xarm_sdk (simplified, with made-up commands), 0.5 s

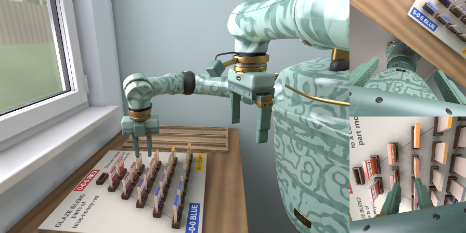R 523 -295 118, 0 -5 -100, -97 22 -1, 28. L 329 -14 275, 0 0 -100, -7 -100 0, 110. Base. Camera 611 428 466, -25 -92 -31, -96 28 -4
right.set_servo_cartesian([523.4, -294.6, 117.7, -179.7, -2.6, -102.9])
right.set_gripper_position(219)
left.set_servo_cartesian([328.5, -14.3, 275.2, 180.0, 0.0, -4.2])
left.set_gripper_position(850)
base.move(0.0, 0.0, 0.0)

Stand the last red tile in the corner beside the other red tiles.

right.set_servo_cartesian([521.0, -396.0, 120.6, -179.5, -6.2, -82.0])
left.set_servo_cartesian([328.6, -14.2, 275.3, 180.0, 0.0, -4.2])
base.move(0.0, 0.1, 0.0)
